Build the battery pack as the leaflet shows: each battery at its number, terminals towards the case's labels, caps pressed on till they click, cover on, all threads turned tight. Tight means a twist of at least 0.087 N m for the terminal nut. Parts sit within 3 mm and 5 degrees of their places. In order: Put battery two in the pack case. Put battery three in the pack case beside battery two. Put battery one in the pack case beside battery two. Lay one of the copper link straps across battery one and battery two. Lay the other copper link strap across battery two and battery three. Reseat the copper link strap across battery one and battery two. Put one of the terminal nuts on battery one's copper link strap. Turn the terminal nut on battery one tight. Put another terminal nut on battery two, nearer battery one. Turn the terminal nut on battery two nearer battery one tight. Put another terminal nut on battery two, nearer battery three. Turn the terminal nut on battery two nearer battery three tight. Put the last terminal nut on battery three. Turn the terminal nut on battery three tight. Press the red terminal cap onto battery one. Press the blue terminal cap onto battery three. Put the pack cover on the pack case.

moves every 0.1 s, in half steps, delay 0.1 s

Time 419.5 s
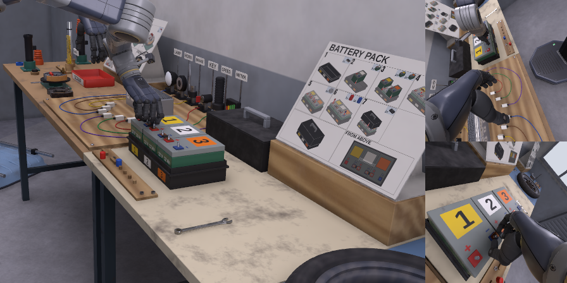C519 R460608589500600500577500436009t518531606i517566608m506544571r490540561l478540555e457530537 L401571657481597518430474566085t515503624i521403625m504403625r488402622l473406607e320533666

R500492498500430500500i500497500r500501503e523466469
R503492496500408500500i500499500r500500502l501500502e532450455
R503492496502402500500e531446444
R501494496502400500500e529444436
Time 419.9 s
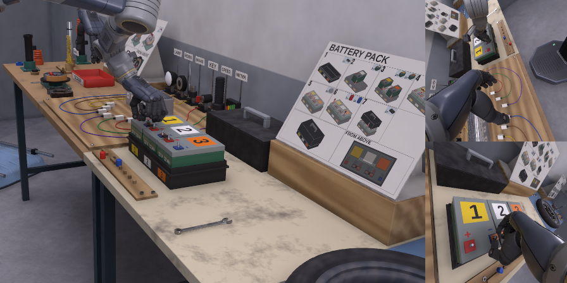C519 R461607589500600499599500485008t517531606i518564608m506543574r490540565l478540558e461524531 L401572657481597518430474566085t515503624i521403625m504403625r488402622l473406607e320533666

R500496498500400500500l500500501
R500500500500400500500e516446440
R500500500502400500500e511454431
R500498500502400502500l500499501e505468434
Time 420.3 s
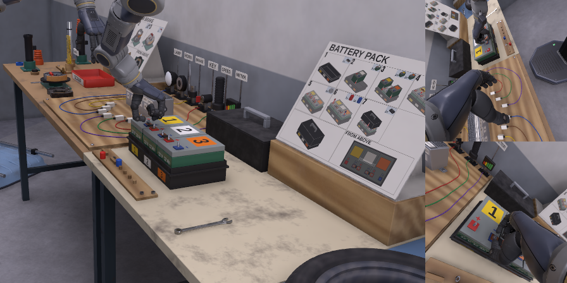C519 R461607589500600499581501558008t517531606i518564608m506543574r490540566l479540559e466512517 L401571657481597518430474566085t515503624i521403625m504403625r488402622l473406607e320533666

R502498500502400500500
R504496501502400500500
R501496504502402500500
R503494509504406501500e491448565
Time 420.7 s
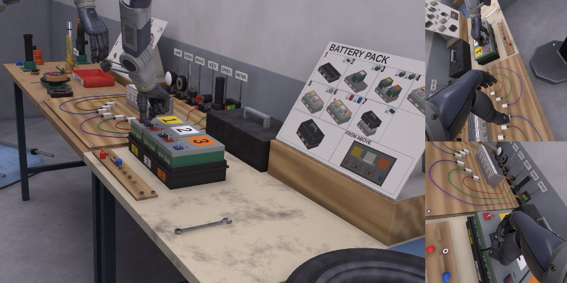C519 R461607589501600499518501598008t517531606i518564608m506543574r490540566l478539560e467500511 L401571656481597518430474566085t515503624i521403625m504403625r488402622l473406607e320533666

R501496506502410502500e494488548
R498498500500410502500e500522526
R496498499500404502500e502548514
R496500499500400500500e502572514 Le502502500
